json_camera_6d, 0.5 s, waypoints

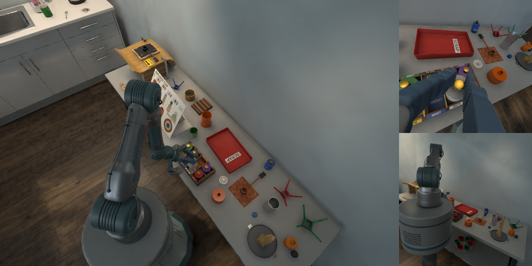R -32 161 1179, 72 30 62, 11 84 -53, 19. Base. Camera 2090, 2 -53 -85
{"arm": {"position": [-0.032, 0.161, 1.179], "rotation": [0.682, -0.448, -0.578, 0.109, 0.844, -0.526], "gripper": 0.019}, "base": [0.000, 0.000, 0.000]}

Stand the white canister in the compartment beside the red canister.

{"arm": {"position": [-0.033, 0.197, 1.236], "rotation": [0.684, -0.448, -0.576, 0.116, 0.846, -0.521], "gripper": 0.000}, "base": [0.000, 0.000, 0.000]}
